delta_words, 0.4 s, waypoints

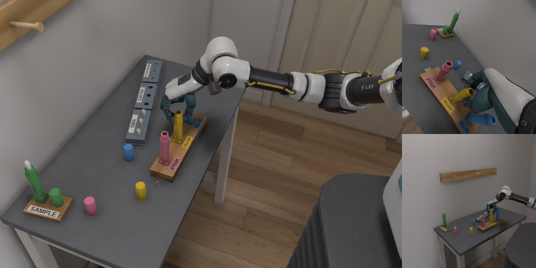R -25 714 777, 0 100 -1, -100 0 0, 18, tips 14 31 124, 24 65 126, 6 63 125, -9 40 60, -21 40 54. Base. Camera 833, 4 71 71, 100 -5 0

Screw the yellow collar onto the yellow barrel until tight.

R down 1 cw 47 close 17t505529488i498484495m500485493r500501497l500501498 B500500500
